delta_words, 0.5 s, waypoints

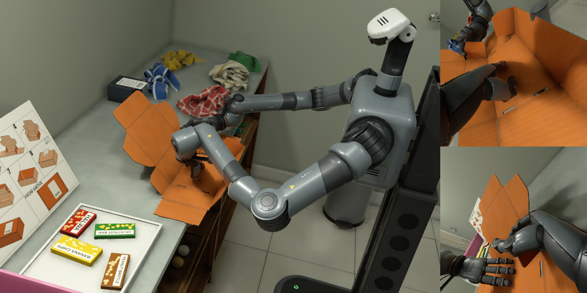R -8 847 1499, -25 4 -97, -95 20 25, 67, tips 51 27 120, 25 69 124, 6 153 101, -22 144 97. L 0 921 1297, -5 99 -12, -20 -13 -97, 57, tips 35 -77 99, 34 -145 94, 6 -156 98, -22 -144 97. Base. Camera 1723, 5 51 86, 99 -11 0

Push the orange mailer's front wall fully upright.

R right 44 down 4 near 11 tipaway 0 close 1t500499500i500495500r500500500 L right 2 down 10 near 2 tipnear 4 close 15t500500500i500502503m500513514r500500500 B500500500
